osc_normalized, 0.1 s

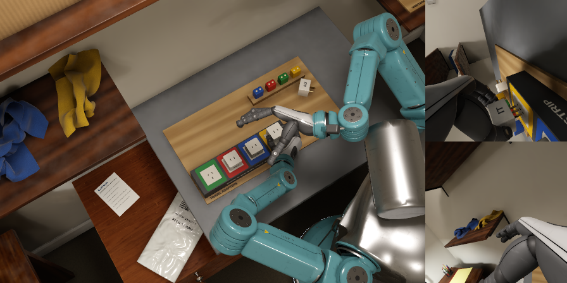R 423 126 1326, 35 89 -30, 93 -36 1, 96, tips 15 -12 123, 21 106 124, 4 106 125. L 454 -69 945, 79 -37 -48, 42 91 -1, 38, tips 15 -20 124, 21 -73 125, 4 -73 125. Base. Camera 214 528 2421, 25 -29 -92, -83 -56 -4

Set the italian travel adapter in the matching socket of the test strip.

[0.000, 0.000, 0.000, 0.000, 0.000, 0.000, -1.00, 0.000, 0.000, 0.000, 0.000, 0.000, 0.000, 0.000, 0.000, 0.000, 0.000, 0.001, -0.015, 0.000, 0.000, 0.000, 0.51, 0.000, 0.000, 0.000, 0.000, 0.000, 0.000, 0.000, 0.000, 0.000, 0.000, 0.000, 0.000]
